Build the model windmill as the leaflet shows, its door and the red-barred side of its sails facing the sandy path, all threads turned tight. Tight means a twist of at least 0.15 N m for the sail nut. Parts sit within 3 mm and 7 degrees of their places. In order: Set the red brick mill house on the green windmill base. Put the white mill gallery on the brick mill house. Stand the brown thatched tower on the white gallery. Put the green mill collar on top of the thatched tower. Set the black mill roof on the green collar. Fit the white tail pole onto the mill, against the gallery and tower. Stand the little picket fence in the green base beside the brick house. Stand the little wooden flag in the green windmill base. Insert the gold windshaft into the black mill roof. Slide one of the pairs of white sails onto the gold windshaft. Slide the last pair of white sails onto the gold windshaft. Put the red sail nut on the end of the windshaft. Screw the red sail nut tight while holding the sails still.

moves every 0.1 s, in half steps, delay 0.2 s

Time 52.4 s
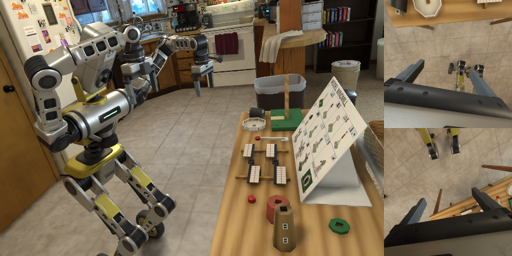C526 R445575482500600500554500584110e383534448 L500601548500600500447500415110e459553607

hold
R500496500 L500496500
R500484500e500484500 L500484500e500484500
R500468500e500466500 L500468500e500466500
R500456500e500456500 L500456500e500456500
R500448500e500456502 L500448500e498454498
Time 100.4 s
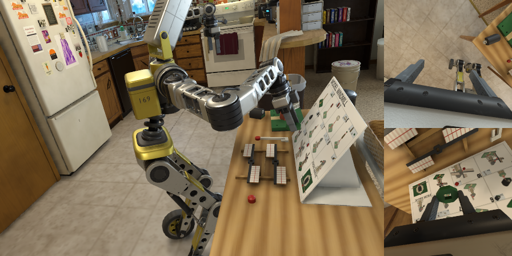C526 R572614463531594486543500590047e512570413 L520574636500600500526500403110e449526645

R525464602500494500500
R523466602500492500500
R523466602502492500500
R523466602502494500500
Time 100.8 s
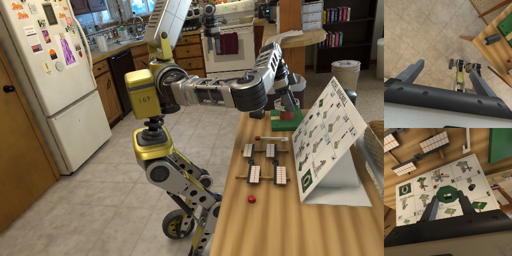C526 R577607482532594487539500592047e530565428 L520575636500600500526500403110e449526645

R523466602500494500500
R523464602500494498500
R523464602500494498500
R525466602502492498500
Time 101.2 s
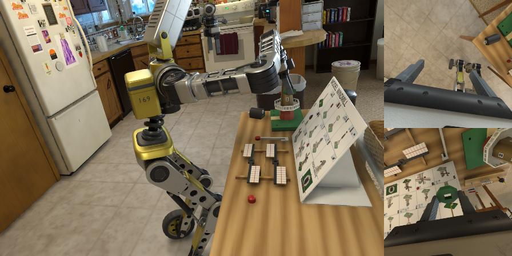C526 R583599507531594488533500594047e543560447 L520575636500600500526500403110e449526645

R525466602502492498500
R523466602500494500500
R523466602500494500500
R523470598500492498500
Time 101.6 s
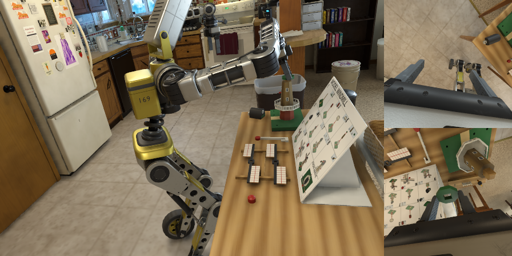C526 R588592527532594490529500596047e548555468 L520575636500600500526500403110e449526645

R521496580500492498500
R517524556500494498500
R510540528502496498500
R504538508
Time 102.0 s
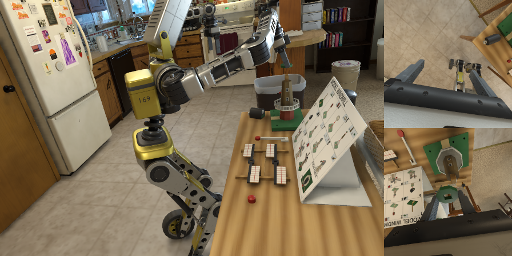C526 R594586550532594491524501597047e547551491 L520575636500600500526500403110e449526645

R502522498
R500508500
hold
hold
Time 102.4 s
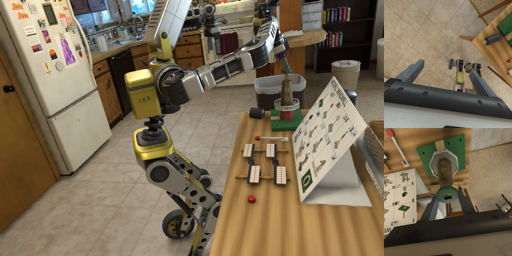C526 R595593554533594493522500597047e548555493 L520575636500600500526500403110e449526645

hold
R500510498
R500518498498500502500
R502520498
R500518500500500500500
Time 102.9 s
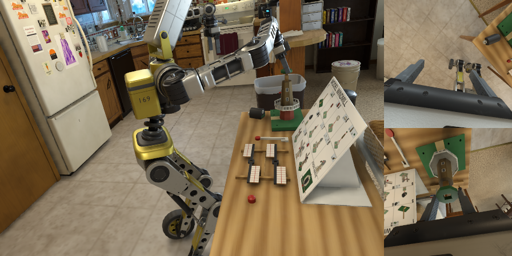C526 R595593554533594493522500597047e548555493 L520575636500600500526500403110e449526645

R500520500
R500522500
R500524500
R500524500
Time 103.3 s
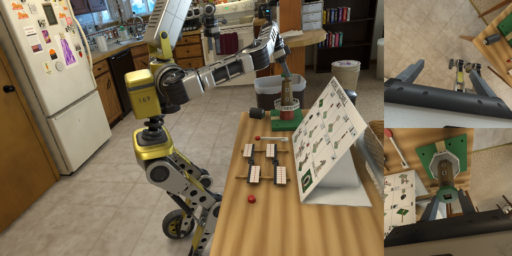C526 R595598554533594492522500597047e548558493 L520575636500600500526500403110e449526645

R500520500
R500516500
hold
hold
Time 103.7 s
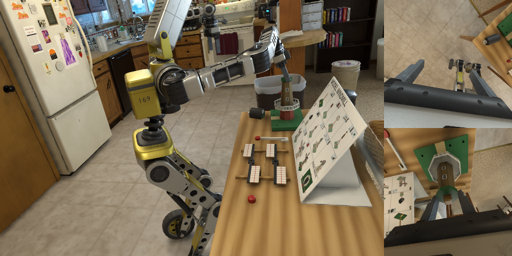C526 R595603554533594492522500597047e549560492 L520575636500600500526500403110e449526645

R500504500
hold
R500504500498500500519
hold
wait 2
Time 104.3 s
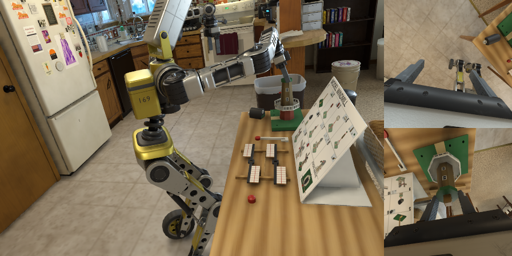C526 R595604554533594493522500597047e549560492 L520575636500600500526500403110e449526645

R498496500
R492478502
R482464508502502502500
R458474526506508506500
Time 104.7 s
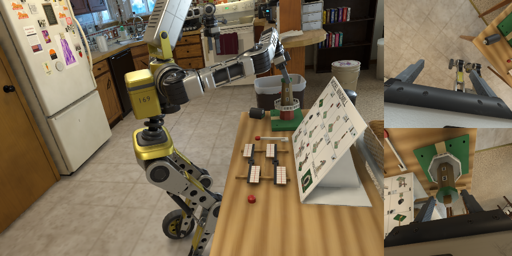C526 R595604554533594492522501597066e549560492 L520575636500600500526500403110e449526645

R440498543508516512503
R439536549506522514500
R444572543506524516500
R450588539508524516500
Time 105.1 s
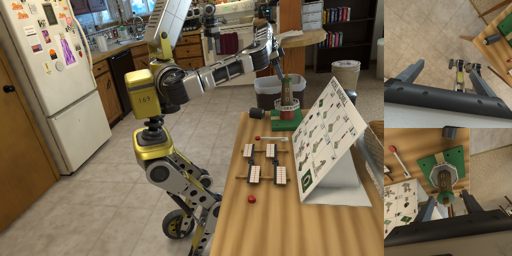C526 R587600559528596494528498596067e548558495 L520574636500600500526500403110e449526645

R452590537508522516500
R452588537508522516500
R452588537506522516500
R454584537506522516500
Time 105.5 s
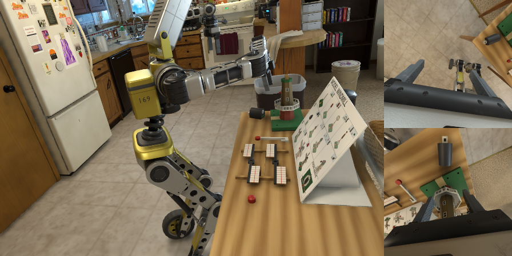C526 R576617568516599495545497589069e547568502 L520575636500600500526500403110e449526645

R458578532508520514500
R468560524506516512500
R478542518504512508500
R488522510
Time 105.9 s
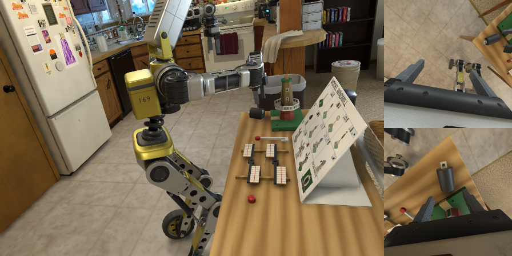C526 R566635576504600498560499580069e545579507 L520575636500600500526500403110e449526645

hold
hold
hold
hold
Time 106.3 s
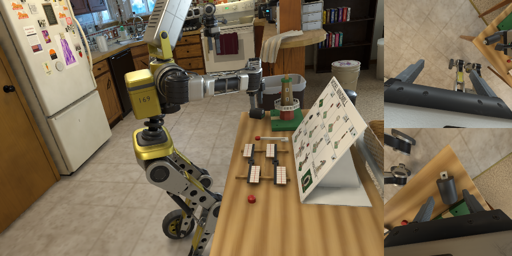C526 R563641579500600500564500577069e543582509 L520575636500600500526500403110e449526645

R500518500
R500536498500500502500
R498546498
R500546500
R500544500
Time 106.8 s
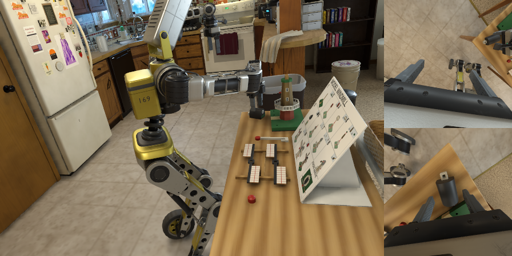C526 R563645578500600500564500577069e543584509 L520575636500600500526500403110e449526645

R500536500
R500522500
R500508500
hold
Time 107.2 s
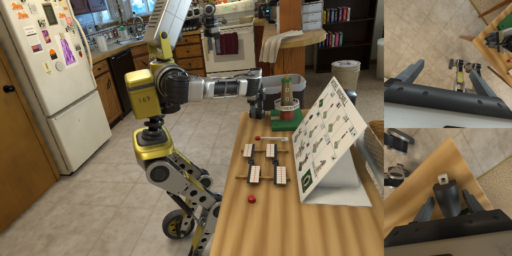C526 R563654578499600500564500577069e541589510 L520575636500600500526500403110e449526645

R500500500500500500469
hold
hold
hold
